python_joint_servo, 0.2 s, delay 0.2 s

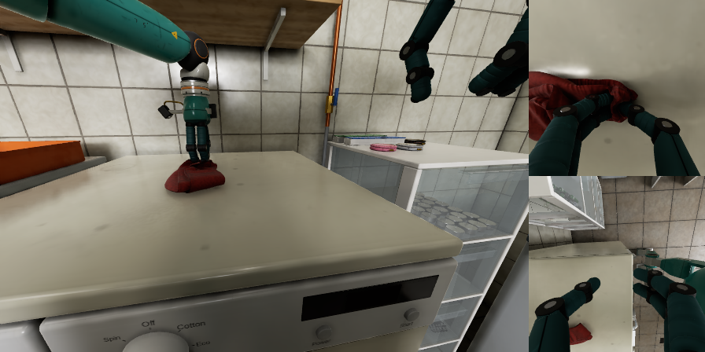R joints 114 92 -61 133 116 -96 -109, 351 -238 154, 0 0 -100, -100 1 0, 45, tips 0 -32 146, 12 31 147, -12 30 146. L joints 116 31 -85 49 -78 86 37, 639 59 18, -2 -1 -100, 100 -10 -2, 8, tips 0 13 146, 12 -13 145, -12 -12 146. Torso joints 398. Base. Head -10 18. Camera 189 -16 118, 94 -16 -31, -17 -99 0
right.servo_j([1.990, 1.600, -1.067, 2.322, 2.032, -1.679, -1.899])
right.gripper.move(0.045)
right.move_thumb(0.000, -0.032, 0.146)
right.move_index(0.012, 0.031, 0.147)
right.move_middle(-0.012, 0.030, 0.146)
left.servo_j([2.032, 0.548, -1.490, 0.859, -1.370, 1.496, 0.639])
left.gripper.move(0.008)
left.move_thumb(0.000, 0.013, 0.146)
left.move_index(0.012, -0.013, 0.145)
left.move_middle(-0.012, -0.012, 0.146)
torso.move(0.398)
base.move(0.000, 0.000, 0.000)
head.move(-0.173, 0.313)

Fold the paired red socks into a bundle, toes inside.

right.servo_j([1.990, 1.598, -1.067, 2.320, 2.031, -1.680, -1.900])
right.move_index(0.012, 0.030, 0.147)
left.servo_j([2.027, 0.559, -1.491, 0.884, -1.372, 1.487, 0.653])
left.gripper.move(0.000)
left.move_thumb(0.000, 0.007, 0.145)
left.move_index(0.012, -0.008, 0.147)
left.move_middle(-0.012, -0.006, 0.147)
